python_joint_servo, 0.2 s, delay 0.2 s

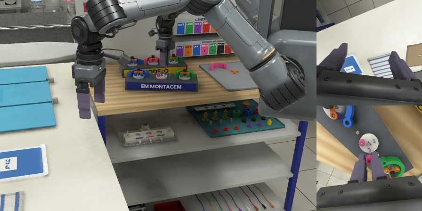R joints -43 138 15 84 -53 37 -40, 524 -492 124, 0 0 -100, -31 -95 0, 15. L joints 138 -6 126 78 74 52 -154, 529 414 305, 0 0 -100, 0 100 0, 94. Torso joints 381. Base. Camera 144 1347 770, 20 -89 -42, -97 -22 2
right.servo_j([-0.755, 2.413, 0.260, 1.464, -0.929, 0.640, -0.700])
right.gripper.move(0.015)
left.servo_j([2.411, -0.111, 2.199, 1.366, 1.292, 0.913, -2.682])
left.gripper.move(0.094)
torso.move(0.381)
base.move(0.000, 0.000, 0.000)

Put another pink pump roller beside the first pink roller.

right.servo_j([-0.781, 2.399, 0.262, 1.473, -0.905, 0.611, -0.688])
right.gripper.move(0.012)
